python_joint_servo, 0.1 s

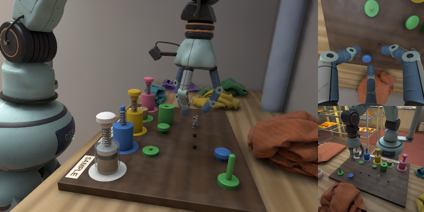R joints 26 24 94 4 56 -88, 457 -221 149, -1 1 -100, 50 87 0, 47, tips 0 -31 146, 27 16 146, -28 16 147. Torso joints 294. Base. Camera 368 -687 297, 3 95 -31, 100 -2 4
arm.servo_j([0.451, 0.427, 1.641, 0.061, 0.982, -1.531])
arm.gripper.move(0.047)
arm.move_thumb(0.000, -0.031, 0.146)
arm.move_index(0.027, 0.016, 0.146)
arm.move_middle(-0.028, 0.016, 0.147)
torso.move(0.294)
base.move(0.000, 0.000, 0.000)

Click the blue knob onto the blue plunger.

arm.servo_j([0.431, 0.550, 1.479, 0.062, 1.008, -1.511])
